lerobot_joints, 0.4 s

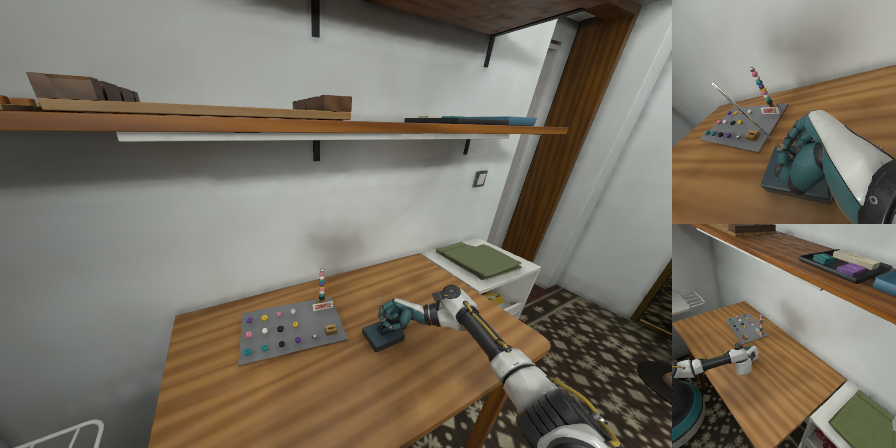R joints 19 55 68 115 -63 -7, 508 -439 59, 12 85 -51, 99 -11 4, 0, tips 18 38 106, 19 53 108, 7 45 63, -10 43 56, -22 42 51. Torso joints 313. Base. Camera 104 -50 628, 80 -44 -40, -47 -88 3
{"j1.pos": 18.9, "j2.pos": 55.0, "j3.pos": 67.7, "j4.pos": 115.3, "j5.pos": -63.0, "j6.pos": -7.2, "grip.pos": 0, "thumb_x.pos": 17.8, "thumb_y.pos": 37.6, "thumb_z.pos": 106.3, "index_x.pos": 19.0, "index_y.pos": 52.6, "index_z.pos": 107.7, "middle_x.pos": 6.8, "middle_y.pos": 44.8, "middle_z.pos": 62.6, "ring_x.pos": -9.6, "ring_y.pos": 42.8, "ring_z.pos": 56.0, "little_x.pos": -21.7, "little_y.pos": 41.9, "little_z.pos": 51.0, "t1.pos": 312.7, "forward.pos": 0.0, "left.pos": 0.0, "turn_left.pos": 0.0}

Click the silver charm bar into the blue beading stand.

{"j1.pos": 19.1, "j2.pos": 54.6, "j3.pos": 67.3, "j4.pos": 115.0, "j5.pos": -63.1, "j6.pos": -7.5, "grip.pos": 0, "thumb_x.pos": 19.1, "thumb_y.pos": 42.8, "thumb_z.pos": 103.9, "index_x.pos": 20.0, "index_y.pos": 47.7, "index_z.pos": 104.7, "middle_x.pos": 6.8, "middle_y.pos": 44.6, "middle_z.pos": 63.3, "ring_x.pos": -9.7, "ring_y.pos": 43.0, "ring_z.pos": 55.8, "little_x.pos": -21.2, "little_y.pos": 41.1, "little_z.pos": 51.5, "t1.pos": 312.7, "forward.pos": 0.0, "left.pos": 0.1, "turn_left.pos": 0.0}
